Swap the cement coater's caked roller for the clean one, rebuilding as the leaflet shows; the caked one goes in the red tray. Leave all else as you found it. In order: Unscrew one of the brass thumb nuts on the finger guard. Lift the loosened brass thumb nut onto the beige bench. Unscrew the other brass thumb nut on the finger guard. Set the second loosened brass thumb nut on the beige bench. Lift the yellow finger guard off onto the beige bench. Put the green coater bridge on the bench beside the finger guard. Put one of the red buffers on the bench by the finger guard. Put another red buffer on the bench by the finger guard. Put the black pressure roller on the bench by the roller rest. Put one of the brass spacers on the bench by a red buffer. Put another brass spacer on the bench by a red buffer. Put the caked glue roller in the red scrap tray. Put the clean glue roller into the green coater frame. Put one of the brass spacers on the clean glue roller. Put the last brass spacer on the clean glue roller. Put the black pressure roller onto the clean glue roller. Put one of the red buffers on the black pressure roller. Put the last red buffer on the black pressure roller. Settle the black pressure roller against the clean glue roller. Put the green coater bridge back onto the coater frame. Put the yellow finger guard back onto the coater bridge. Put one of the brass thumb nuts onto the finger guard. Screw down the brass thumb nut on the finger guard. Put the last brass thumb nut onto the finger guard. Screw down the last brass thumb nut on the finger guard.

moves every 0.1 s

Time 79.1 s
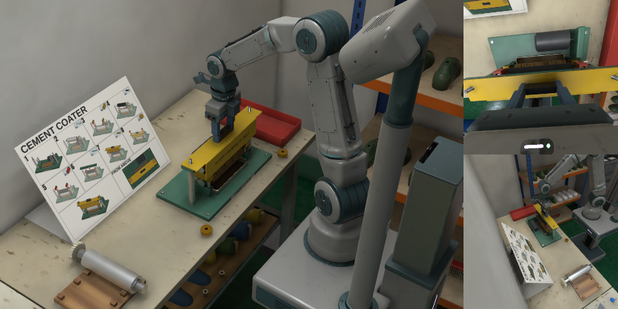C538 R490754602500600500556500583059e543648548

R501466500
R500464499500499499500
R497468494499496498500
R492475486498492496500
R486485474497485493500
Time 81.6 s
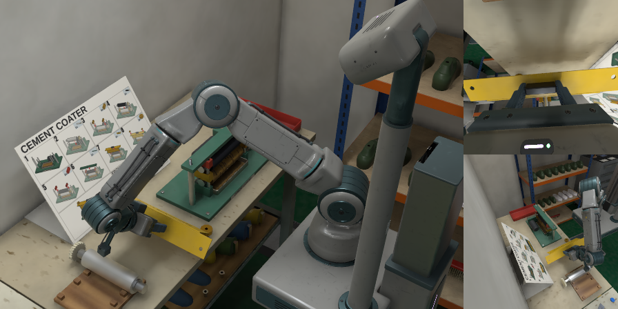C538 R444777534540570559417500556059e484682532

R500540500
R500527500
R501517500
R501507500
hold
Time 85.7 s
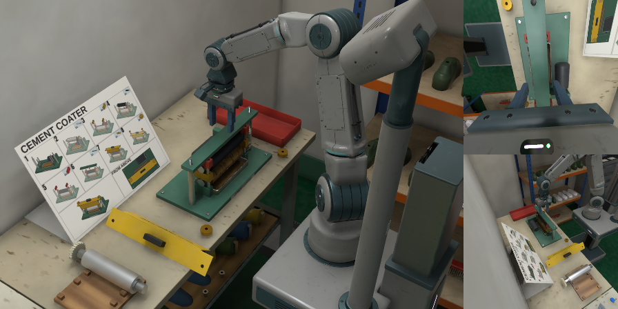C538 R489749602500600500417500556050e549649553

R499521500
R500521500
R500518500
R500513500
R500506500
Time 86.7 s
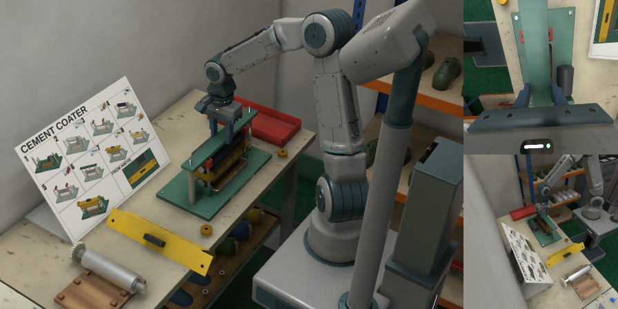C538 R489758603500600500417500556039e547651558

hold
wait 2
R500488500
R500476500e507494491
R499467499
R498466497500502500500
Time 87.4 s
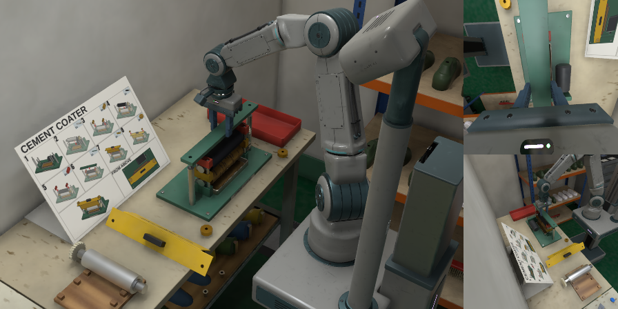C538 R489750602500600500417500556039e549649555

R493473488500507500500
R487481478500512500500
R479492466500517500500
R474499458500522500500
R472504453500524500500
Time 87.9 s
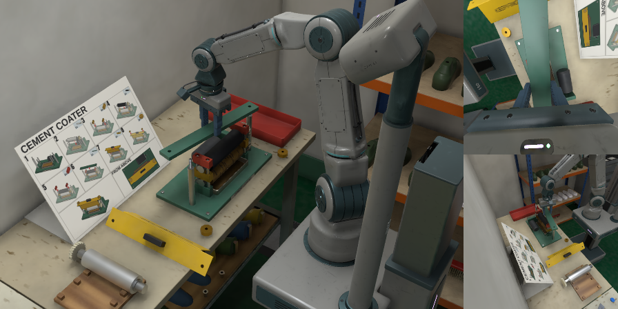C538 R480743589500600500434500575039e547647546

R472505453500524500500
R472506453499525500500
R472506453499525501500
R472505453500525501500
R472505453500525500500
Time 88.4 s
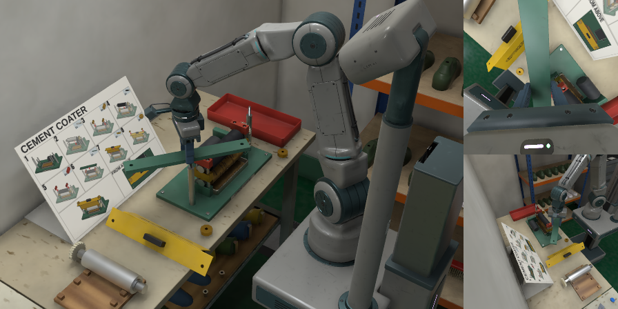C538 R464746565500600500474500597039e539647542

R471506454500525500500
R472507454499524500500
R472508454500524501500
R472511454500524501500
R473514455500524501500
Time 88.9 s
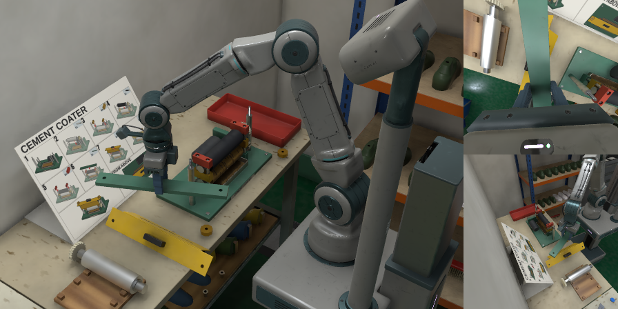C538 R449751541500600500520500598039e526651540

R474518456499523500500e468514495
R476524459499522500500e466516495
R478531465500519501500
R485537476500513501500
R492543486499507500500
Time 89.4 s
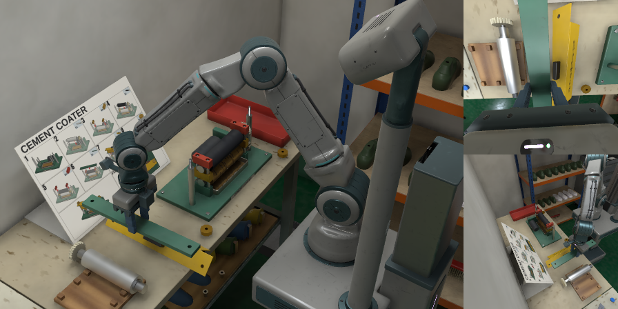C538 R437764522499600500552500585039e509659536

R497549495499503500500
R500551499
R502546501
R501538501
R501526501
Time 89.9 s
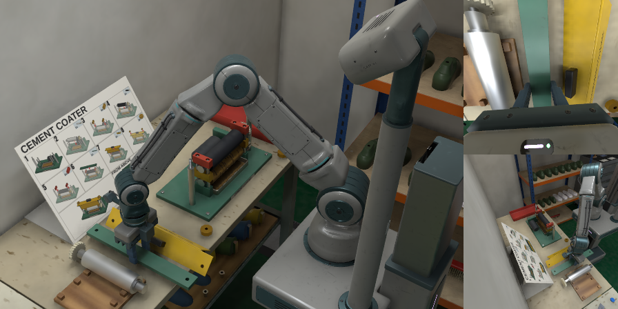C538 R435791520499600500556500583039e495670536

R501515500
R501506501
hold
hold
R500501500500500500511
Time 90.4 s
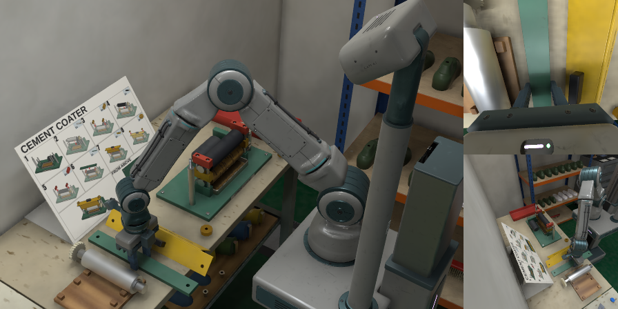C538 R435796520500600500555500583039e493672536

R500500500
hold
R500496500
R501487500
R501476501
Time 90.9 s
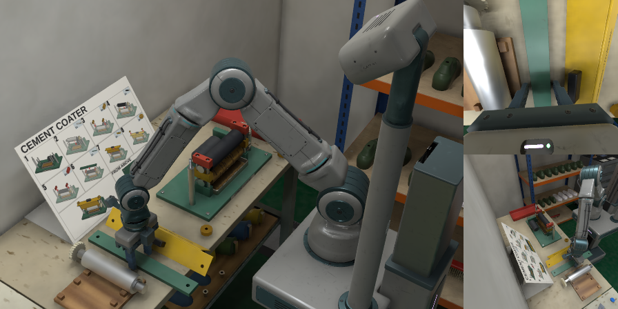C538 R435793520500600500555500583050e494671536

R502468503500501500500e518485504
R503465506500504500500e521483504
R510466516500512500500e526480504
R517468527500520500500
R523472538500526500500
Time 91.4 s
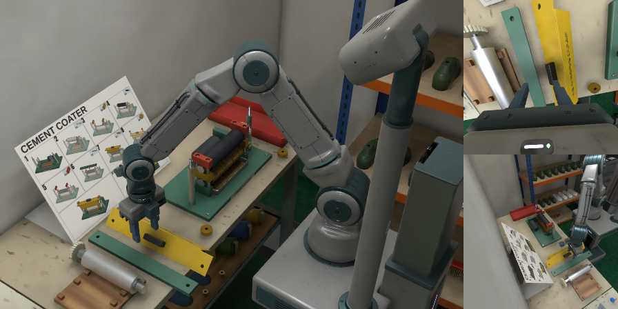C538 R441775528499600500572501570050e507661537

R525476543500530499518
R527479545500531499500
R527479545500532500500
R528479545500532500500
R527479545500532499500
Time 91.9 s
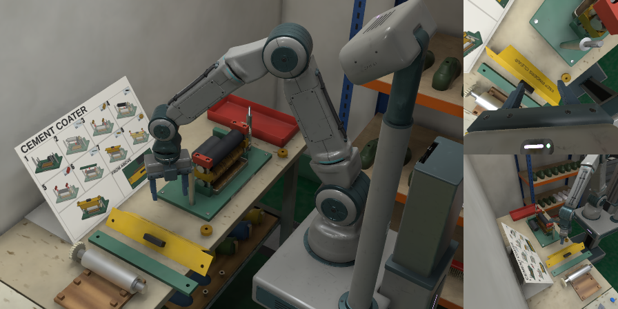C538 R454764549499600500597501525068e524651538

R526480545500532499500
R527480545500532499500
R527479544500531500500
R526480543500530500500
R523484538500526499500
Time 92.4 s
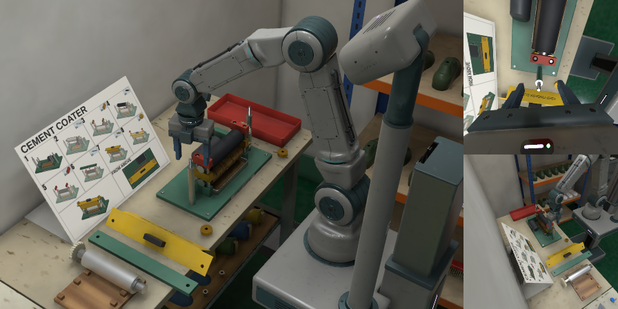C538 R470752574499600500593500463068e535647537

R518489531500522499500
R513496522500516500500
R509502514500510500500
R504503507
R501502502501501500500
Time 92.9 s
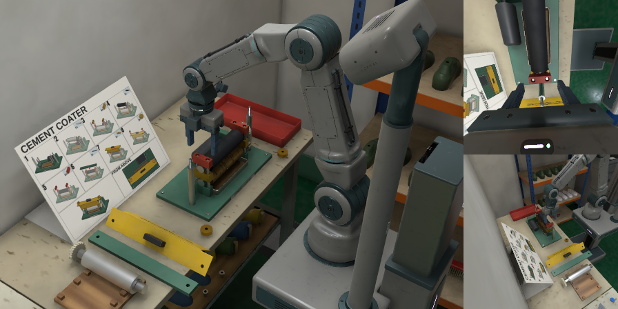C538 R475751583500600499583500445068e537647538

R500500500
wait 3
R500500500
hold
hold
R500508500
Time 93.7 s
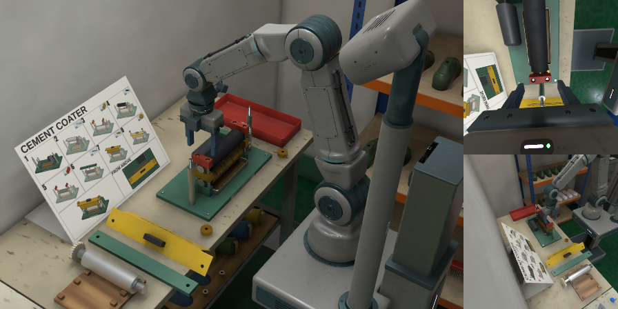C538 R475751583500600500583500445068e537647538

R499517501500501499500
R499524501
R499524501
R501520500
R500514500
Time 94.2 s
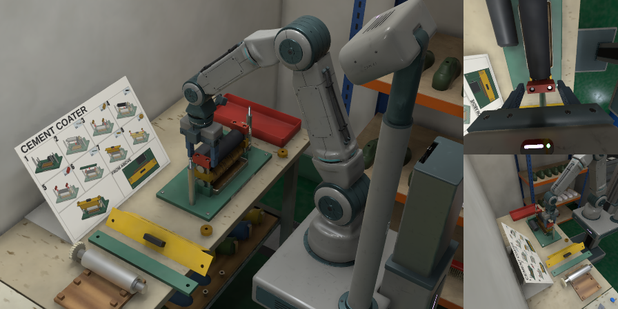C538 R475763583501600500583500444068e532649542

R500507499
hold
hold
R500500500499500500483
hold
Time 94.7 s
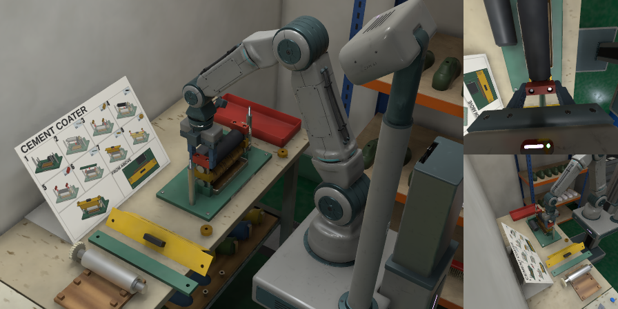C538 R475764583501600500583499444055e531650543

hold
hold
R500500500500500500495
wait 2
R500488500
R500476500
